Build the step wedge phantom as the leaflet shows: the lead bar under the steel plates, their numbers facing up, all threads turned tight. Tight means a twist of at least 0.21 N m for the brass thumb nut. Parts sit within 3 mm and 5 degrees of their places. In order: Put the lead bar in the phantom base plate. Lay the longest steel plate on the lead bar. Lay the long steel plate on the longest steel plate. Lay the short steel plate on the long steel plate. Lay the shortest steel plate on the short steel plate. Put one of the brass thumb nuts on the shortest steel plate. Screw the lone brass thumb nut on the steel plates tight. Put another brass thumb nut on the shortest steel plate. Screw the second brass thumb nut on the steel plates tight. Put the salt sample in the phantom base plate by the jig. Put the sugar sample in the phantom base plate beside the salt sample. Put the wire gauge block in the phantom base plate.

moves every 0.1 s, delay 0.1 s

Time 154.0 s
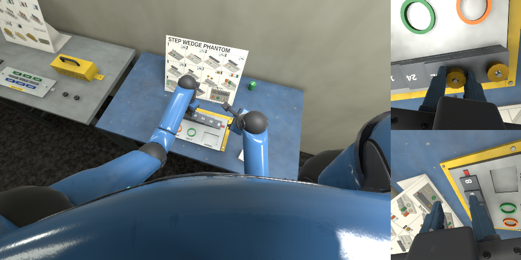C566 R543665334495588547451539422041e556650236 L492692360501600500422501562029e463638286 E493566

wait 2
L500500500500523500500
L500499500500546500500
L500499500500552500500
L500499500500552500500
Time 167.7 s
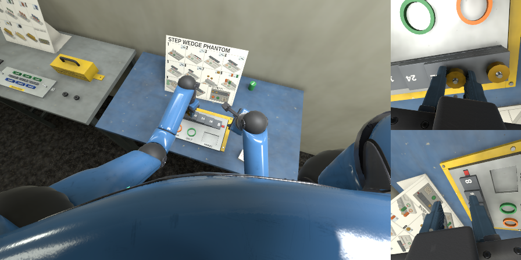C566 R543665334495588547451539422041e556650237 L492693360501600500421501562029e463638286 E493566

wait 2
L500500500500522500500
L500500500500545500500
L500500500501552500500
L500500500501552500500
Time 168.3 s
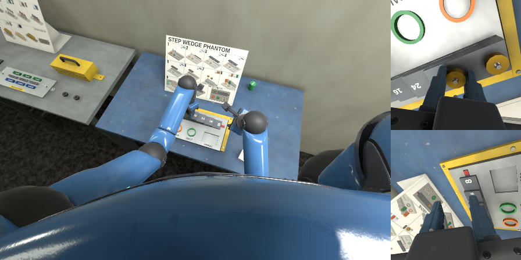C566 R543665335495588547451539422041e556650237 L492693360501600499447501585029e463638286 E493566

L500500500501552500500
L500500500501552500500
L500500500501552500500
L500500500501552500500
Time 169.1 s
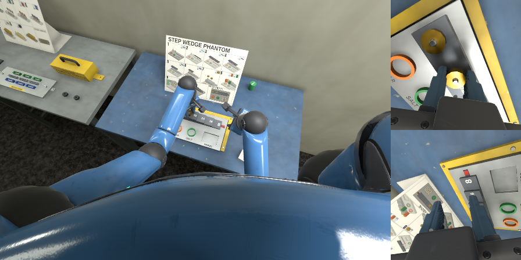C566 R543665335494588547451539422041e555650237 L492693360500600500587500550029e463638286 E493566

L500500500501552500500
L500500500501552500500
L500500500501552500500
L500500500500552500500
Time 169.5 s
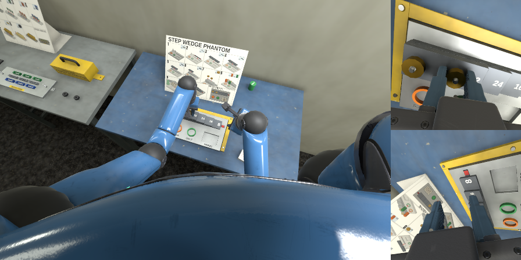C566 R543665335495588547451539422041e556650237 L492693360501600500596499472029e463638285 E493566

L500500500500552500500
L500500500500552500500
L500500500501552499500
L500500500501552499500
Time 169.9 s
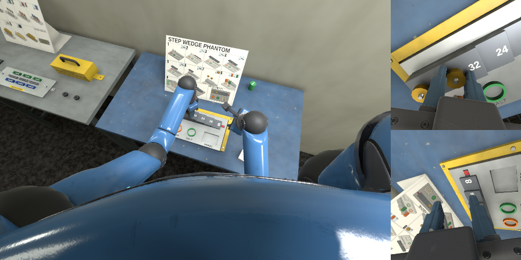C566 R543665335495588547451539422041e556650237 L492693360501600500546499411029e463638286 E493566

L500500500501552500500
L500500500501552500500
L500500500501552500500
L500500500501552500500
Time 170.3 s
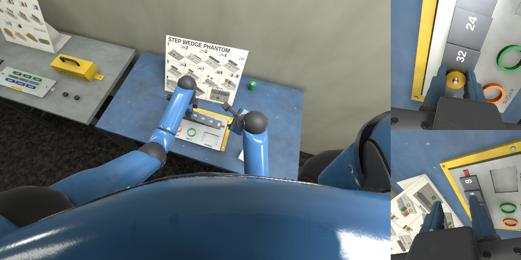C566 R543665334495588547451539422041e556650237 L492693360501600499468500405029e463638286 E493566

L500500500501552500500
L500500500501552500500
L500499500501553500500
L500499499500551500500
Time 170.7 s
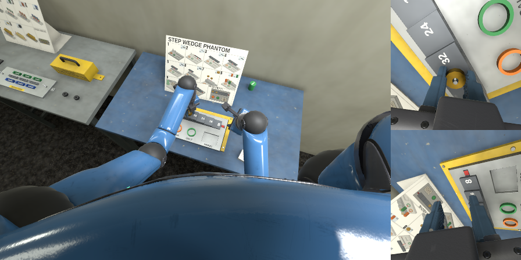C566 R543665335494588547451539422041e555650237 L492693360501600500410500456029e463638286 E493566

L500500500500537499500
L500500500500522499500
L500500499500511500500
hold
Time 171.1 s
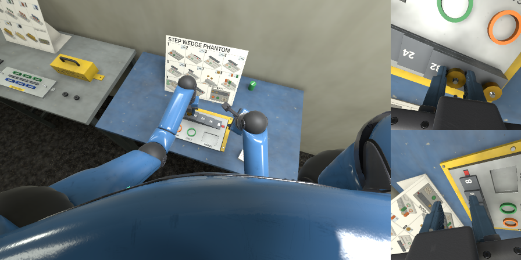C566 R543665335494588547451539422041e555650237 L492693360501600499401501511029e463638286 E493566

hold
L500500500500501500511
hold
hold
hold
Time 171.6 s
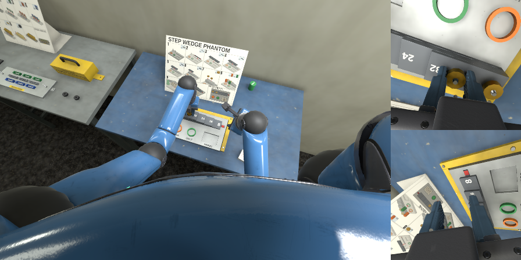C566 R543665335494588547451539422041e555650237 L492693360501600499401501514029e463638286 E493566

hold
L500499500
R500500501500501501514 L500498500
R503501505500502501500 L500493500
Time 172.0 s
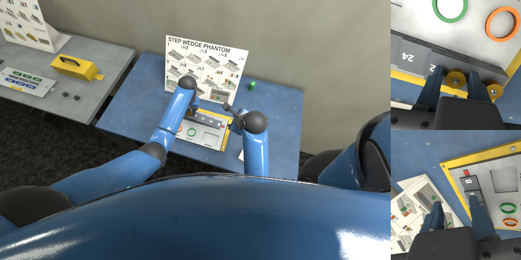C566 R543665335494588547451538422041e556650236 L492693360501600499401501515040e463638286 E493566

R506503511501503502500 L499488498501499500500
R512506522501507504500 L492486489503494500500
R518510532500510505500 L484487479505490500500
R521511539500512506500 L479490473507487500500
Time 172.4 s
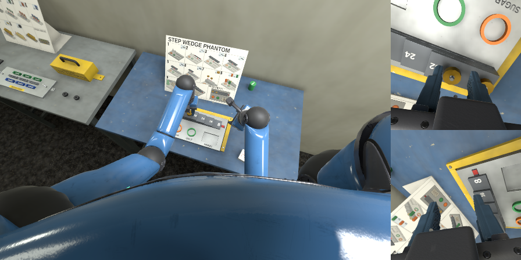C566 R547668342494588548443536427055e554651240 L490688357501600503400500509040e462640283 E493566

R522511543501513507500 L477493470508485500500
R523512544501513507500 L475495468508484500500
R524512544501514507500 L475496468508484499500
R524512544501514507500 L476497468508484499500
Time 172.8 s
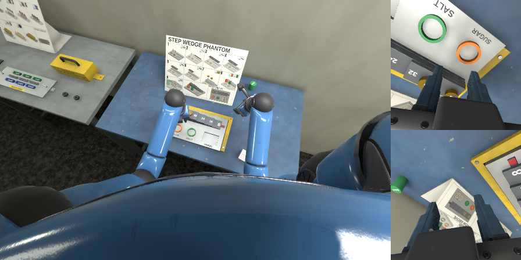C566 R557673362494587549426529440055e553652257 L480684343499599515401501486040e455648265 E493566

R524512544501513507500 L476497468508484498500
R524512544501514507500 L475496468509484497500
R523512544501514508500 L475496469509485497500
R523512544501513508500 L476496469509485497500
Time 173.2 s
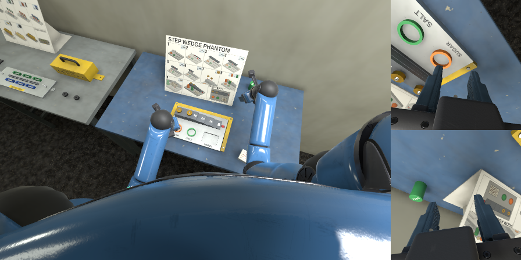C566 R567679382495586551412520457055e556650273 L469682329498596528407509463040e447652243 E493566

R524512544501513507500 L476496468509485497500
R524512544501514507500 L476496469508485496500
R523512543501513508500 L476496469508486495500
R521511539502512507500 L476496468509486495500
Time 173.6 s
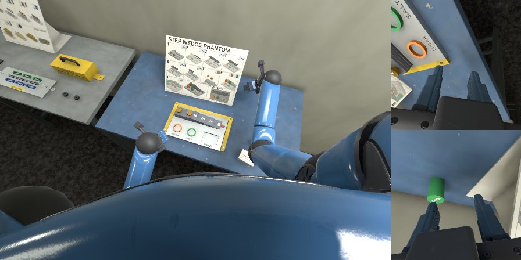C566 R578685402495585553403509476055e562644291 L459681315495591540419520445040e440649220 E493566

R518509534501511506500 L476496468510486494500
R513506525501508504500 L476495469510486494500
R508504516501505503500 L477495469509487494500
R504503509 L479495471508488494500
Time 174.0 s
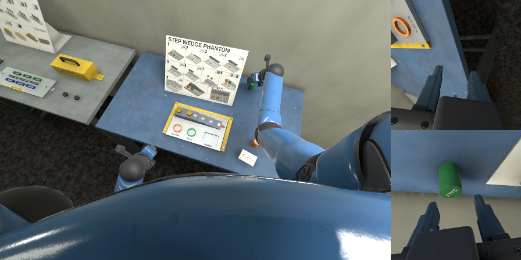C566 R585689415495584554401501490055e567635305 L448678301494585552435536433040e437639195 E493566

R502501505500501500500 L482496475507490494500
R501500502500501500500 L487497483505493496500
L491499489504495498500
L495499494
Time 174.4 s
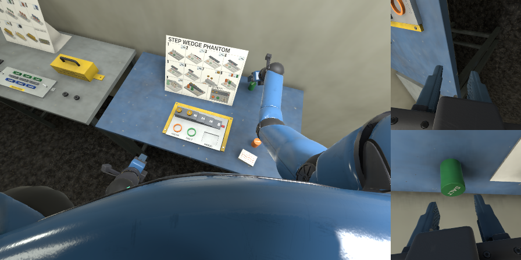C566 R586689417495584555400500492055e568633309 L441677291492580559448547429040e448626178 E493566

L497500497501499499500
hold
hold
hold
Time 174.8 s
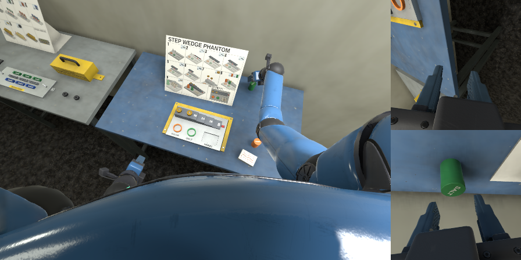C566 R586689417495584555400500492055e568633308 L440677290492579560449549429040e455624175 E493566

R500505499
R500510498
R500514498
R500516499
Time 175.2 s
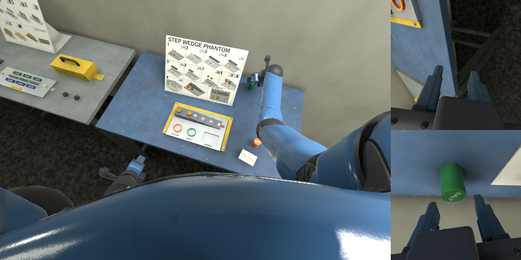C566 R586692417495584555400500492055e568633308 L440677290492579560449549429040e455624175 E493566

R500515500
R500513500
R500508500
R500504500
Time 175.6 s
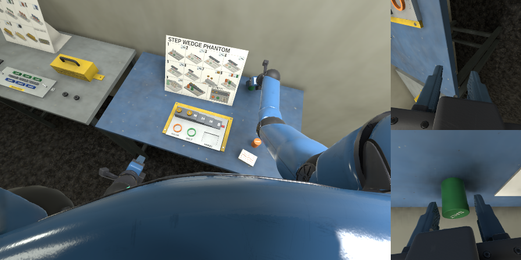C566 R586699417495584555400500492055e568632309 L440677290492579560449549429040e455624175 E493566

hold
hold
R500499500500500500460
R500500500500500500460
R500500500500500500460
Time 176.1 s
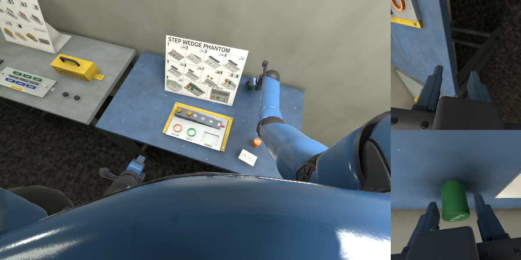C566 R586699417495584555400500492055e568632309 L440677290492579560449549429040e455624175 E493566

hold
R500499500500500500460
R500499500500500500490
R501499500500500500490
R501495500500500500490
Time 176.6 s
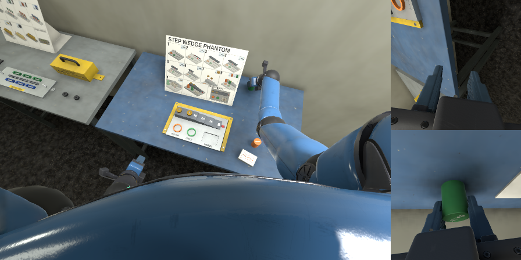C566 R586699417495584554400500492036e568632309 L440677290492579560449549429040e455624175 E493566

R500491500
R499487499
R499483499
R500485500
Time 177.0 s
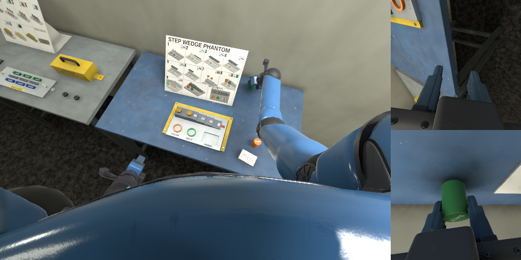C566 R586696417495584555400500492036e568632308 L440677290492579560449549429040e455624175 E493566

R500490500
R500494500
R500496500
hold
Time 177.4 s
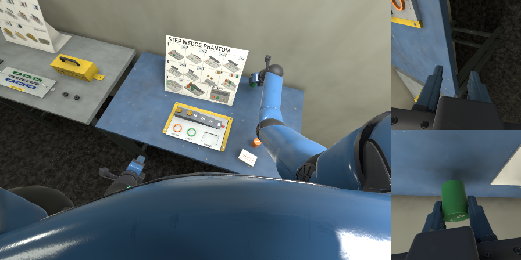C566 R586691416495584554400500492036e568633308 L440677290492579560449549429040e455624175 E493566

hold
hold
R499499494
R498499486500499500500
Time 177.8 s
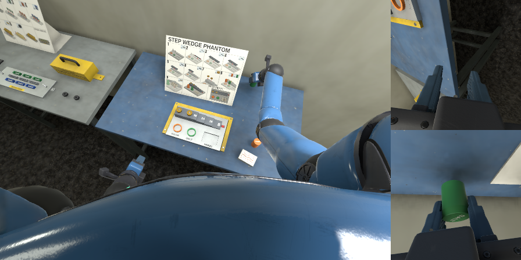C566 R586690416495584554400500492036e568633308 L440677290492579560449549429040e455624175 E493566

R494500473500498500500
R489499463501498500500
R481499458501496500500
R473498457500494500500
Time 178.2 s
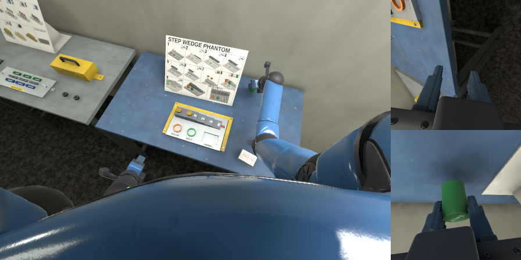C566 R582690403494583555401500489036e565641296 L440677290492579560449549429040e455624175 E493566

R466498460499492500500
R461498464499491500500
R457498468500490500500
R455497470500489500500
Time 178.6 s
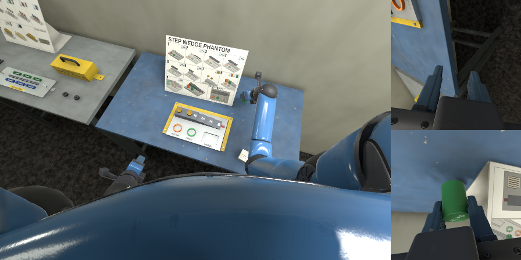C566 R567689386488584553403501477036e559648279 L440677290492579560449549429040e455624175 E493566

R454497471500488501500
R454497472500488501500
R454496472500488500500
R453496472500488500500
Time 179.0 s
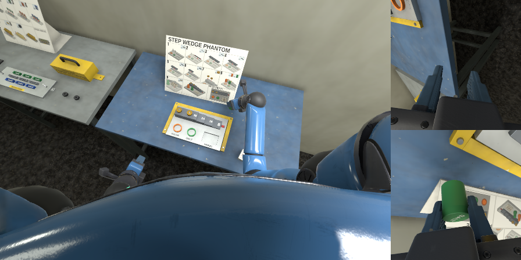C566 R547688373479583551408501460036e554651266 L440677290492579560449549429040e455624175 E493566

R453497472500489501500
R454497471500489501500
R454497471500488500500
R454497472499488500500
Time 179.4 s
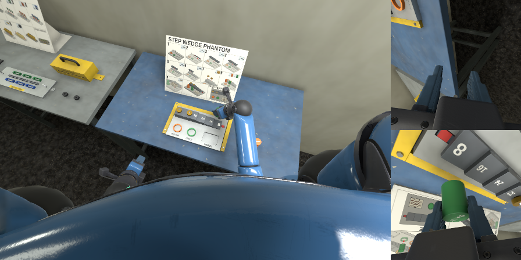C566 R527686360471583547416501445036e553652255 L440677290492579560449549429040e455624175 E493566

R455497472499489501500
R456497472500489501500
R458499474500489501500
R461502476500490501500
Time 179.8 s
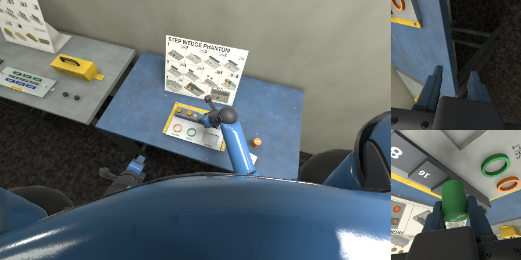C566 R507685347463583541427501432036e555652250 L440677290492579560449549429040e455624175 E493566

R467505480500492500500
R474508484500493500500
R483511490
R492512495499498501500
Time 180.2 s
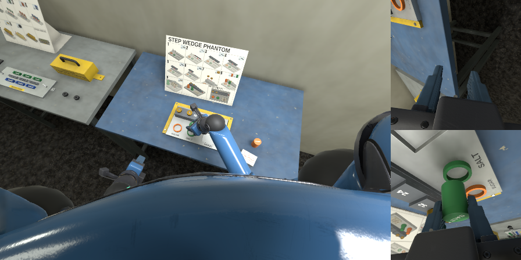C566 R494688339459583537435501424036e556652249 L440677290492579560449549429040e455624175 E493566

R497509498
R500504500
R500501500
R500500500
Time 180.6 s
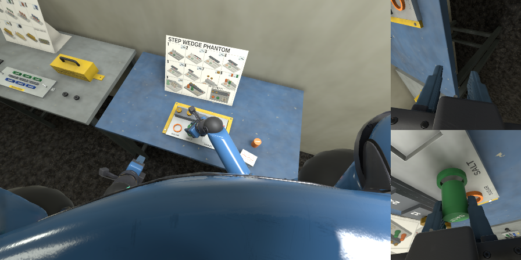C566 R493691338458583535436500423036e557651248 L440677290492579560449549429040e455624175 E493566

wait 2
R500500500
R501502500
R501503500
R501504500
R500504500
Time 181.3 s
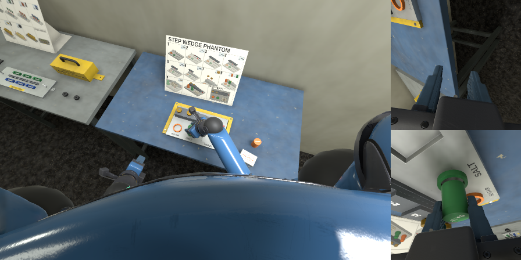C566 R493692338458583535436500423036e557651248 L440677290492579560449549429040e455624175 E493566

R500504500
R500504500
R500504500
R500503500
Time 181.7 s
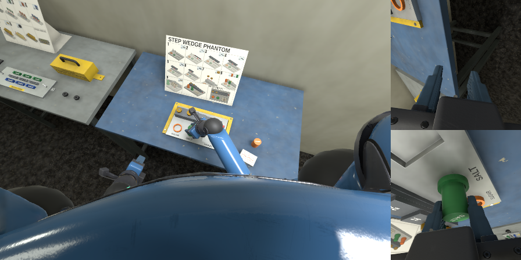C566 R493694338458584535436500423036e557651248 L440677290492579560449549429040e455624175 E493566

R500503500
hold
hold
R500500500
hold
